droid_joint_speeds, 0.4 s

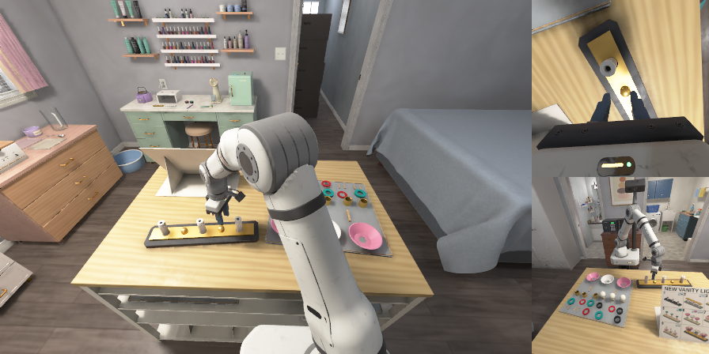R joints -38 32 100 0 48 144, 490 330 920, 0 0 -100, -96 28 0, 35. Torso joints 471. Base. Camera 9 153 1514, 78 2 -63, 3 -100 0

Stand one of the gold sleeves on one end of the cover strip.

[0.38, -0.20, 0.08, -0.02, 0.12, -0.92, 0.54, 0.000, 0.000, 0.000, 0.000]
